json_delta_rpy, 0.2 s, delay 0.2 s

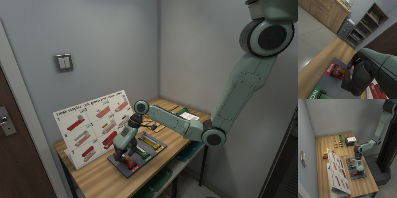R 448 331 824, 4 -2 -100, 5 100 -2, 8, tips 22 37 129, 24 76 131, 8 53 80, -13 50 71. Base. Camera -30 630 1383, 66 -63 -41, -70 -71 -2

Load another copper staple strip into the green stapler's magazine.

{"arm": {"position": {"x": 15.0, "y": -40.0, "z": 10.0}, "rotation": {"roll": -0.1, "pitch": 0.3, "yaw": 0.0}, "grip": 0.05, "middle": {"middle_x": 0.0, "middle_y": -0.8, "middle_z": 1.3}, "ring": {"ring_x": 0.0, "ring_y": 0.0, "ring_z": 1.1}}}
